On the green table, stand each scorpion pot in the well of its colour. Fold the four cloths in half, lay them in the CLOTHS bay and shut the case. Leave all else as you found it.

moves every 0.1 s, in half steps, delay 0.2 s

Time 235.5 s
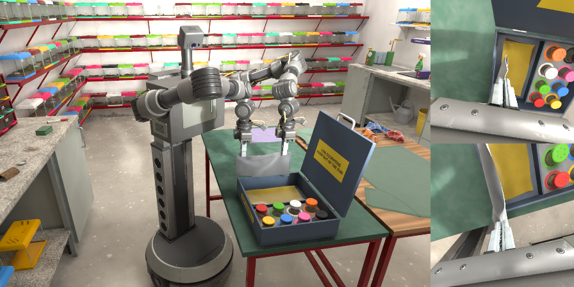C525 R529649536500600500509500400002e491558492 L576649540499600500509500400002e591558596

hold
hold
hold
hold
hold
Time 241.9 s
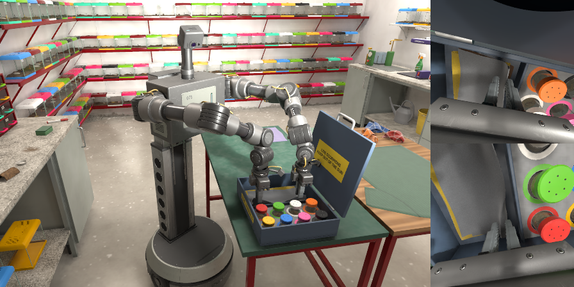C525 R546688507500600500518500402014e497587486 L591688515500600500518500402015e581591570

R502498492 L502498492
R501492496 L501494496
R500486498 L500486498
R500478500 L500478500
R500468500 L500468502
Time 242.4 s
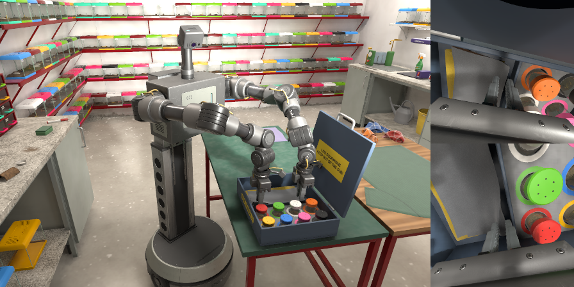C525 R546688504500600500518500402014e496586486 L592688513500600500518500402015e579591568

R500460502 L500458502
R497452505 L499450506
R497442514e494454507 L497442514
R495436521 L495436521
R495436528 L496436526
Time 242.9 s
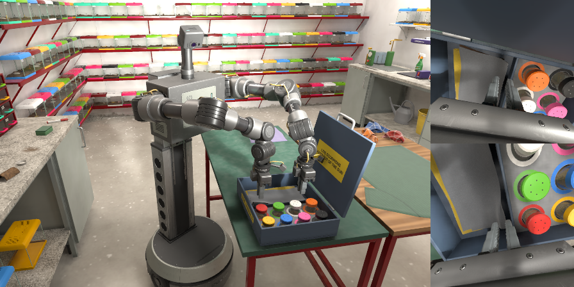C525 R546678505500600500518500402014e495578485 L592678513500600500518500402015e581583571

R495442528500500500532 L496442526500500500531
R496452524 L496452526
R494462523 L496462526
R494472523 L494470523
R497482520 L497482520
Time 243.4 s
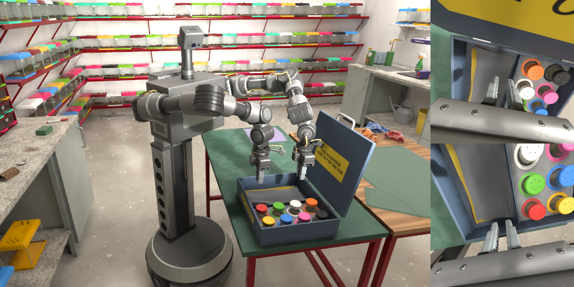C525 R545664511501600500518499402030e493569487 L591664519500600500518500402032e585572579

R500492510 L498492510
R499498504
hold
hold
R494500507 L496500509500498500500
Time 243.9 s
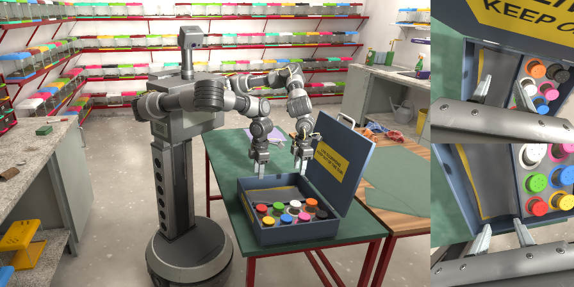C525 R544661514500600500518500402046e493567488 L590661522500600500518500402046e586570581

R488500514500498502500 L489500520
R482500524500496502500 L479500534500496500500
R475500535500494500500e500492502 L473500545500494500500
R466502547500492500500e500492502 L465500559500492500500
R461502552502490500500e501494504 L459500566500490502500
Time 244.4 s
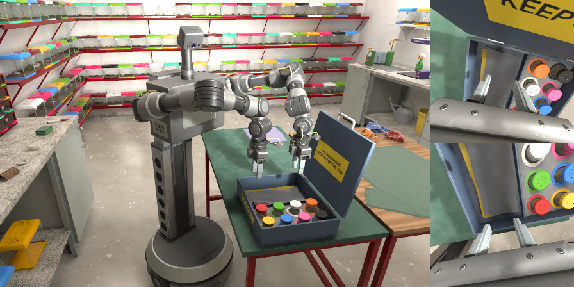C525 R542661517500600500520500402046e493567489 L587661527500600500520500402046e589569586

R463502551502490500500 L462502565500492502500
R469502542500492500500 L468502556500492500500
R478502530 L476502541502494500500
R485502521502496500500 L483502527
R491500510502498500500 L491500512
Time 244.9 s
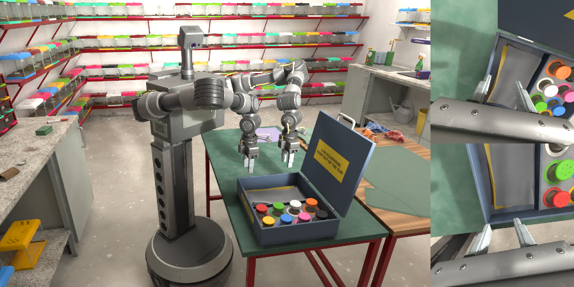C525 R533662529500600500527500404046e494566490 L578662542500600499527499404046e595568596

hold
hold
hold
B500500502
B500500507
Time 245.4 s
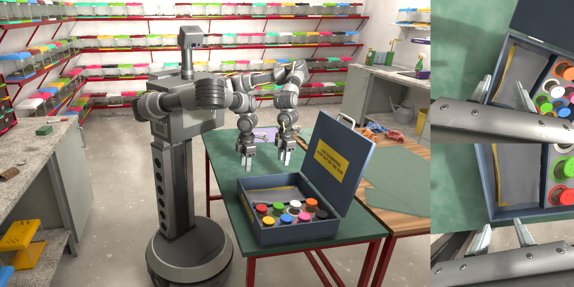C525 R532662531500600500528500404046e494566490 L577662544500600500528500404046e596568597

B500500514
B500500522
L501500502500498500500 B500500530
B500500537
R501500502 L501500502 B500500544
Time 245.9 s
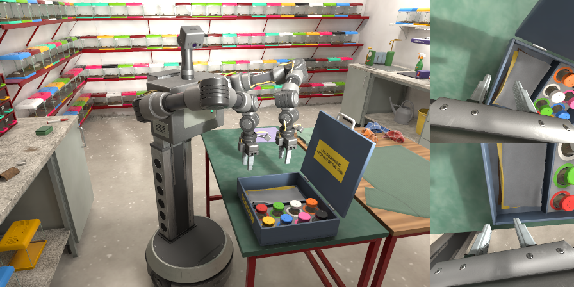C525 R536662535500600500534500406046e501566492 L580662551500600500534500406046e596568606

B500500551
B500500557
L500500502 B500500563
B500500568
B500500572
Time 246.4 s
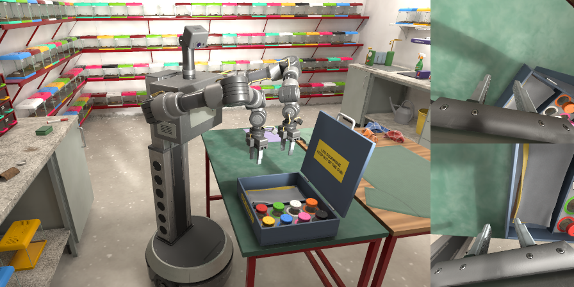C525 R548662552500600500551501414046e521566503 L588662576500600500551500414046e593568632

L500500502 B500500577
R500498502 B500500581
B500500583
B500500585
B500500587
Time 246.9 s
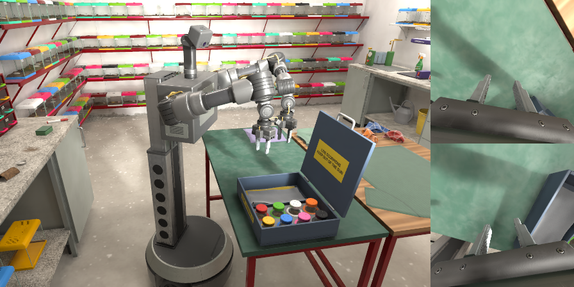C525 R558662580500600500573500432046e546566525 L590662614500600500573500432046e579568669

B500500588
B500500588
B500500587
B500500586
B500500583
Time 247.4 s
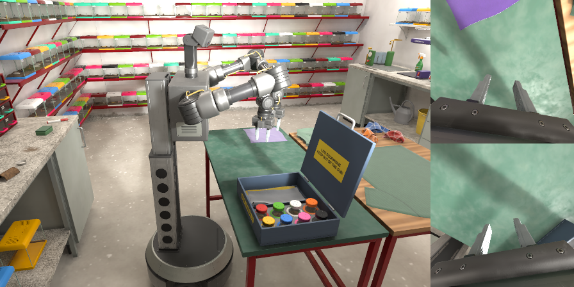C525 R561662613499600500591500458046e566566557 L580662656500600500591500458046e552568705

L498498500 B500500581
B500500578
B500500574
B500500569
L500500498 B500500563
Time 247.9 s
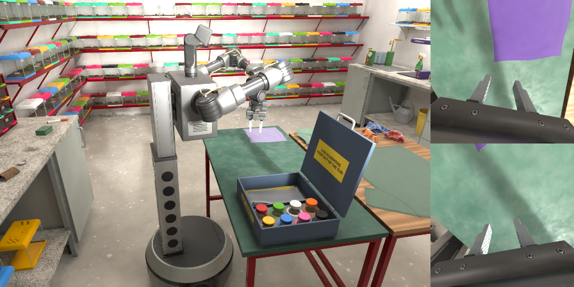C525 R553662642500600500599500486046e575566591 L560662689500600500599500486046e519568728

B500500558
R500500498 B500500552
R500500498 B500500544
B500500538
L502498499 B500500531
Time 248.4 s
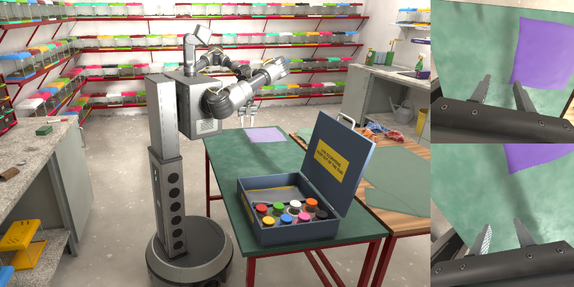C525 R544662661500600500600500506046e575566615 L540662708500600500600500506046e493568738

R500500498 B500500523
R500500498 B500500514
R503500497 L503500497 B500500508
B506500502
B520500500
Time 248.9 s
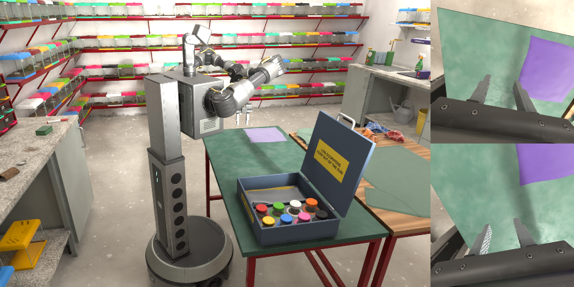C525 R539662667500600500599500513046e574566624 L532662714500600500599500514046e483568741

B534500499
B541500500
B538500500
B526500500
hold
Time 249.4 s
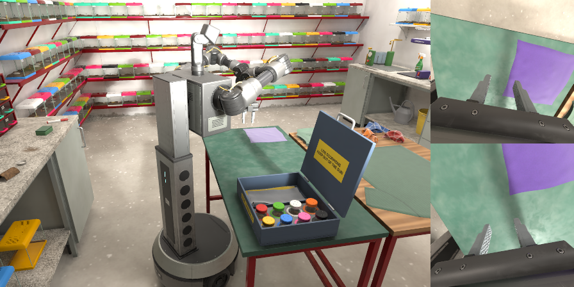C525 R553662677499600500599501513046e587566633 L546662724499600499599501514046e496568750

hold
hold
hold
hold
hold
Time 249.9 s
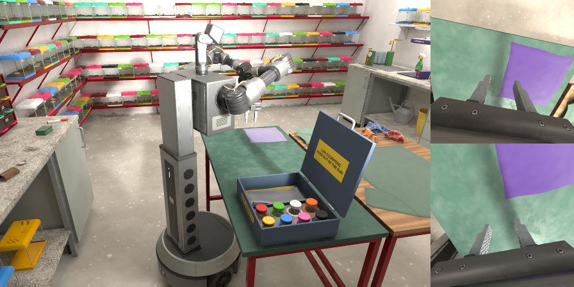C525 R552661677500600500599500513046e588566635 L546660724500600500599500514046e497568751

hold
hold
hold
hold
hold
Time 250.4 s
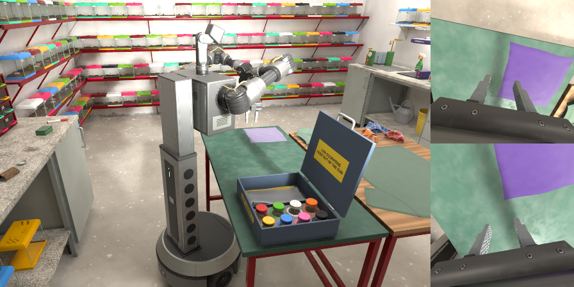C525 R553661678500600500599500513046e589566635 L547661725500600500599500514046e498568751

R511508505 L511508507
R517512508 L517512508
R530522513 L530522513
R544532521 L545532519
R561546529 L561546529
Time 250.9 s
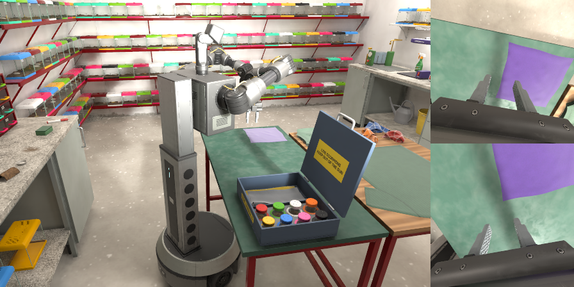C525 R557664680500600500599500513046e589568635 L550664726500600500599500514046e500570750

R572554536 L572556534
R577560537 L579560538
R580562536e501544513 L581560538
R576562535 L578560535
R572562534 L572564534
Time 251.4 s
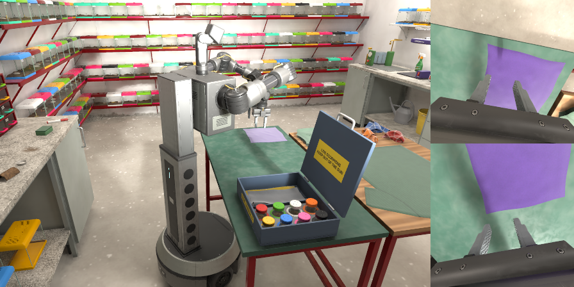C525 R574677688499600499599501513046e591579636 L568677735499600499599501514046e513581743

R555564528 L556564526
R538564520 L539564518
R520560509 L522560511
R509552504 L511554505
R501542502 L504542501
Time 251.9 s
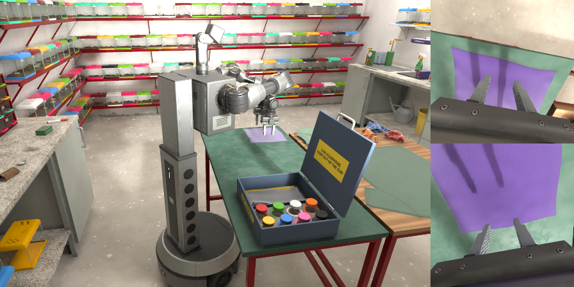C525 R587693694499600499599501513046e589592641 L580693741499600499599501514046e524597730

R500530502 L500530500
R500516500 L500516500
hold
R500500498
hold
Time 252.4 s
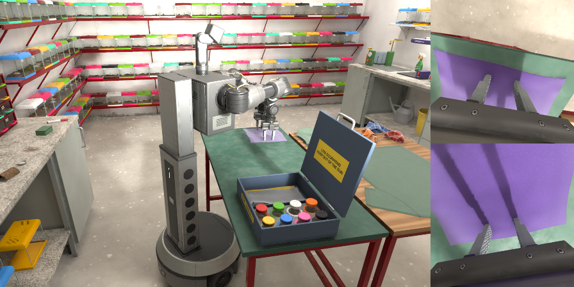C525 R587700694500600500599501513046e588597642 L581700741500600500599500514046e526603728

L500500500
L500502500
R500502500 L500504500
R500504500 L500504500
R500506500 L498506500
R500508500
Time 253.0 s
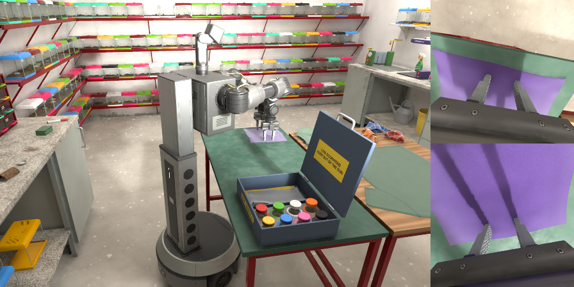C525 R587700694500600500599500513046e588597642 L581700741500600500599500514046e526603728

hold
R500506500
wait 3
R500504500500500500492 L500506500500502500492
hold
R500506500
hold
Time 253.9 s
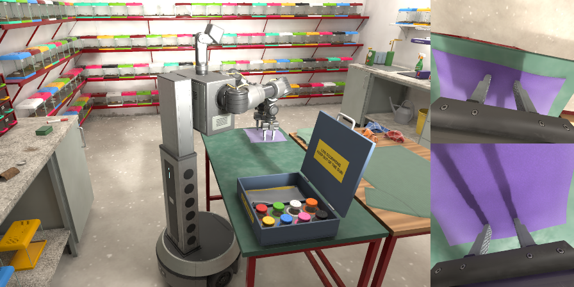C525 R587700694500600500599500513046e588598642 L581700741500600500599500513042e525603728

hold
L500504500
R500506500500500500494 L500506500500500500494
hold
hold
hold
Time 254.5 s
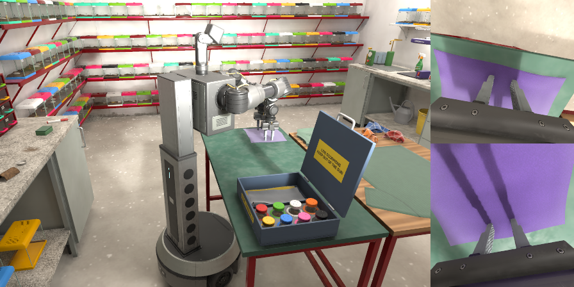C525 R587700694500600500599500513034e588598642 L581700741500600500599500513034e525603728

R500504500500500502493 L500506500500500502493
R500506500
R500506500500500500500
hold
R500506500500500500494 L500506500498500500495
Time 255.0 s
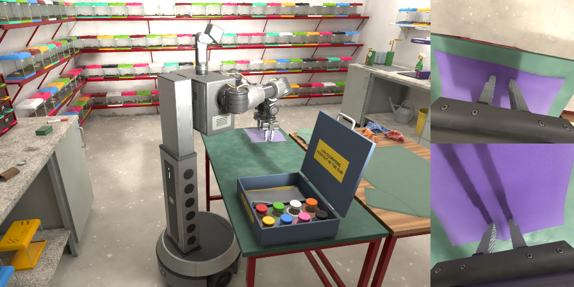C525 R587700694500600500599500513028e588598642 L581700741500600500599500513027e526603727

hold
hold
hold
R500506500500500500493 L498506500500500500492
hold
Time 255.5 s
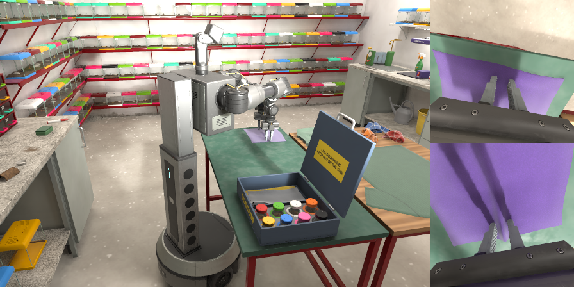C525 R587700694500600500599500513023e588598642 L581700741500600500599500513023e526603728

hold
hold
R500504500500500502493 L500506500500500502495
R500506500
hold
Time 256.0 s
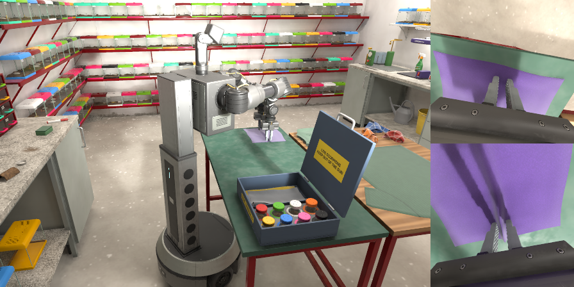C525 R587700694500600500599500513010e588598642 L581700741500600500599500513011e525603728

hold
R500506500500500500497 L500506500500500500496
hold
hold
hold
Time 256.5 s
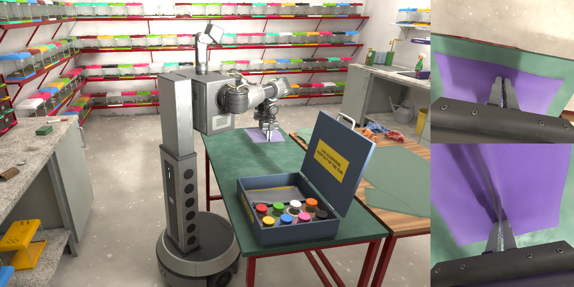C525 R587700694500600500599500513006e588598642 L581700741500600500599500513005e526603728

L500506502498500500495
hold
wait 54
R500508500 L500500500
L500498502500500500526
L500496502
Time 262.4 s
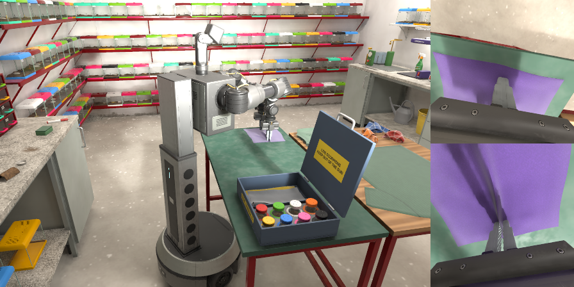C525 R587700694500600500599500513006e588598642 L581700741500600500599500513000e525603728

L500494502500500500540
L498496500500500502539
L498498500
L499502498
L500504500
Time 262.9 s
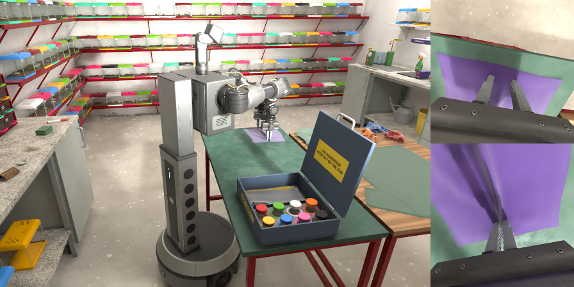C525 R587700694500600500599500513006e588598642 L580699741500600500599500513049e525602729

L500506500
L502508500
hold
hold
hold
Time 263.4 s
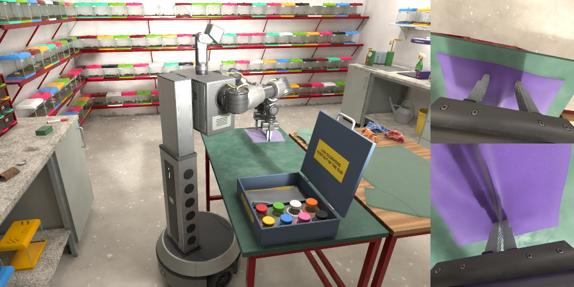C525 R587700694500600500599500513006e588598642 L580700740500600499599500513052e525603728

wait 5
L502504500
L502506500
hold
L500508500500500500500
hold
hold
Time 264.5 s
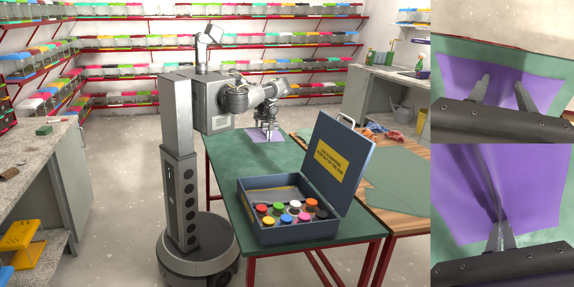C525 R587700694500600500599500513006e588598642 L580700740500600500599500513052e525603728

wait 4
L500508500500500500492
hold
hold
L502508500
L502508500500500500492
hold
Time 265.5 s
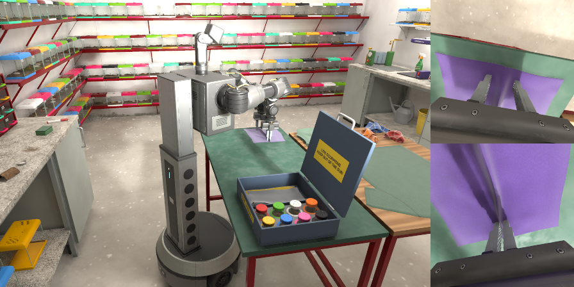C525 R587700694500600500599500513006e588598642 L580700741500600500599500513045e525603729

hold
hold
L500510500498500501493
L500508500
L500508500500500500500
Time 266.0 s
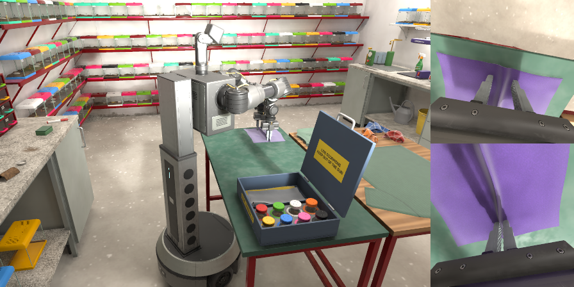C525 R587700694500600500599500513006e588598642 L580700741500600500599500513033e525603728

hold
L500508500500500500492
hold
hold
L500510500
